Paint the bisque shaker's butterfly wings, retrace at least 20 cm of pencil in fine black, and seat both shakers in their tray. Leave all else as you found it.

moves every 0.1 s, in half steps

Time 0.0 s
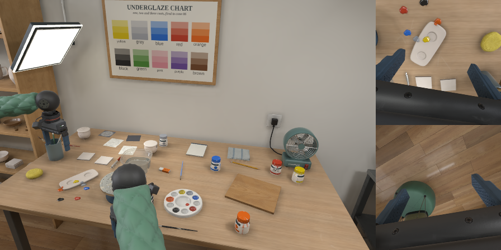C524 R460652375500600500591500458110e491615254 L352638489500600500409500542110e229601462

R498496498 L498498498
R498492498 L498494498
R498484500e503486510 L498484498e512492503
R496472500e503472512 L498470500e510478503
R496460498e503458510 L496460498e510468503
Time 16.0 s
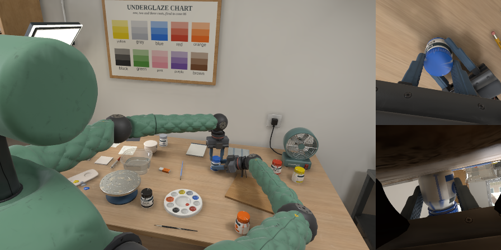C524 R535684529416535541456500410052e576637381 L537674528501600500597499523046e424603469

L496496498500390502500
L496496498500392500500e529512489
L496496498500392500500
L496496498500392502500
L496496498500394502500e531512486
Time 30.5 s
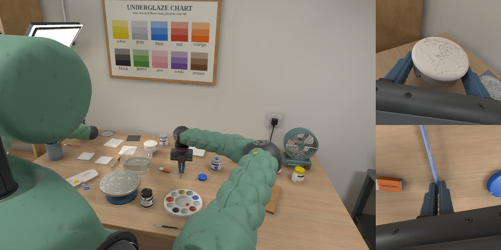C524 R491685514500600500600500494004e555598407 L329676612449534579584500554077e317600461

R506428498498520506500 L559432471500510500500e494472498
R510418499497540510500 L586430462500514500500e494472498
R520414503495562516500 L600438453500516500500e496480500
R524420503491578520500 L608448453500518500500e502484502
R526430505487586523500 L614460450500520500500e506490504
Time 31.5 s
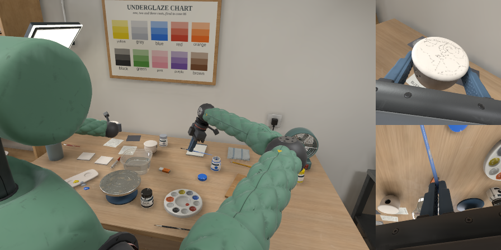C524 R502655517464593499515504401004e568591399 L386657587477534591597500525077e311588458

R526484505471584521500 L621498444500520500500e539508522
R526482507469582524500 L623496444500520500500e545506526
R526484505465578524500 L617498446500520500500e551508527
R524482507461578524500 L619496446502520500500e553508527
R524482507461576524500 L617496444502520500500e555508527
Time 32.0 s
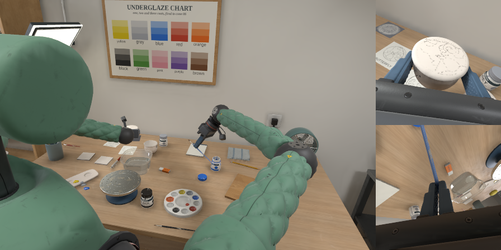C524 R509651519446584503446468422004e573593395 L419658573494534594600500506077e319588463

R526482507457578526500 L621498442500520500500e562508529
R526480507455574526500 L619496444500520500500e561510527
R526480507453572528500 L621496444500522500500e568508529
R526480507453570528500 L617496446500520500500
R528482507449568531500e498516500 L621496444500520500500
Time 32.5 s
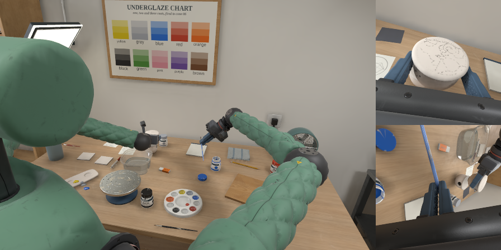C524 R516647522431571512428431492004e579595391 L451658558512534593599500488077e333588469

R528480507448566533500e498510500 L619496444500520500500
R526480507446566535500 L621500442500520500500
R528482507446562535500 L617510444500520500500
R528482509442560537500 L617518444500520500500e585524520
R528490509440558539500 L613532444500520500500e589528518
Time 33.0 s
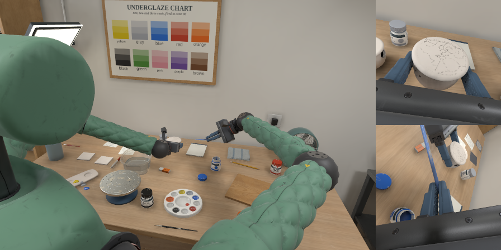C524 R524642525420555523470429564004e583595386 L483661544528534589595500470077e351590474

R528498509442556539500 L607544447500518500500e589534514
R530512506440554541500 L604556449502518500500e595544511
R530518508440552543500 L594556455502516498500
R528538509438548545500 L566558465500512500500
R526544509444542543500 L537540480500506500500
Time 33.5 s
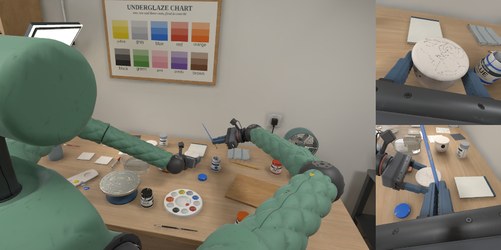C524 R532649528415539536529477593004e586601383 L507677533540534585590500457077e370600476

R520558505456534534500 L515530489
R514560501473522523500 L504516496
R506560500487510511500
R502558500
R498546498
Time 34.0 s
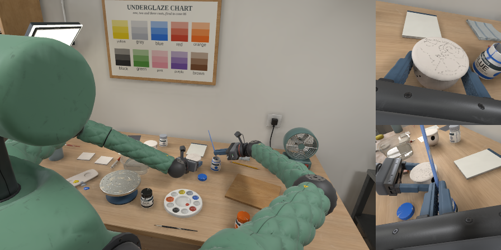C524 R535666529415534541544500590004e584612383 L508680533541534585590500456077e373603476

R498530498
R498512498
R500496498
R500472496
R500448496
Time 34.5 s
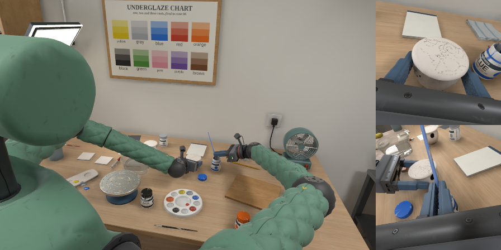C524 R535665529416534541544500590004e584614383 L508680533541534585590500456077e373603476

R500434498
R498434498
R498448498
R500466498e487490513
R502482498e483498517
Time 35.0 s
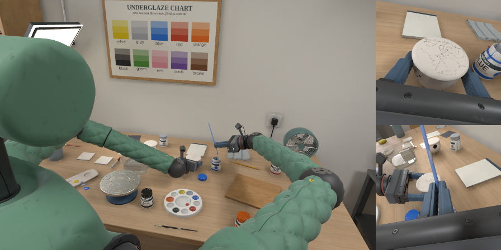C524 R535653529416534541544500590004e587606382 L508680533541534585590500456077e373603476

R500490498
hold
hold
hold
hold
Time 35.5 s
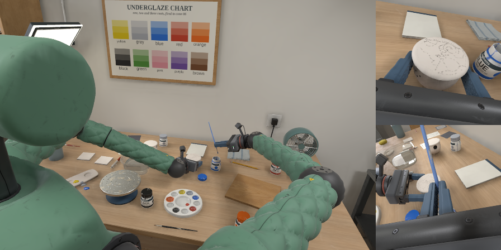C524 R534653529416534541544500590004e587605382 L508680533541534585590500456077e373603476

R488498501494506496500
R472502507486512491500
R443506519469522482500
R417508528453532476500
R401508531441540483500
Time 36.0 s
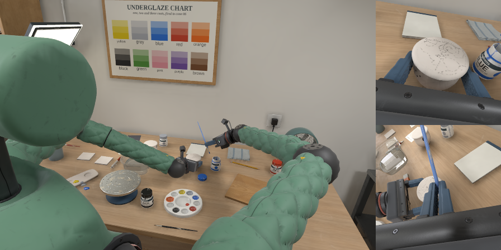C524 R520655534430556543561517577004e582590388 L508680533541534585590500457077e373603476

R403510529435544491500
R423514520446536499500
R445516513460528504500
R476522505480516505500
R492522500494506502500
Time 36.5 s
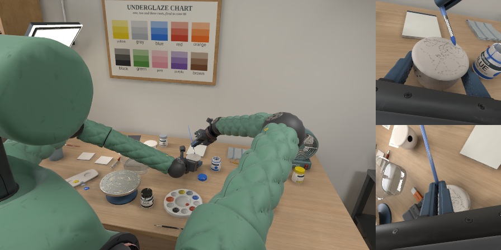C524 R505661539440571536577541549004e563573402 L508680533541534585590500456077e373603476

R500518496
R500512496500500500500
R500506496
R500504498
R500500498
